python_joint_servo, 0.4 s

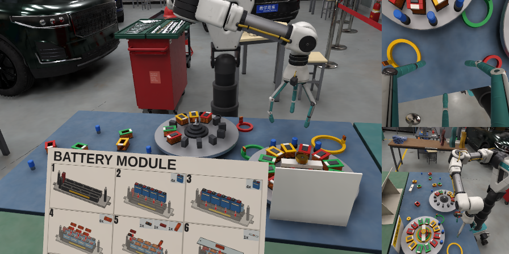R joints 94 -5 -109 79 -83 72 43, 427 195 61, 0 0 -100, -78 -62 0, 118, tips 0 -66 199, 57 32 199, -56 33 200. Torso joints 382. Base. Camera 1372 -125 573, -87 -4 -49, -2 100 -4
arm.servo_j([1.644, -0.082, -1.901, 1.372, -1.457, 1.260, 0.759])
arm.gripper.move(0.118)
arm.move_thumb(0.000, -0.066, 0.199)
arm.move_index(0.057, 0.032, 0.199)
arm.move_middle(-0.056, 0.033, 0.200)
torso.move(0.382)
base.move(0.000, 0.000, 0.000)

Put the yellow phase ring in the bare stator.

arm.servo_j([1.649, -0.063, -1.900, 1.397, -1.460, 1.254, 0.766])
arm.move_thumb(0.000, -0.065, 0.199)
arm.move_index(0.056, 0.033, 0.199)
base.move(0.066, 0.078, -0.002)
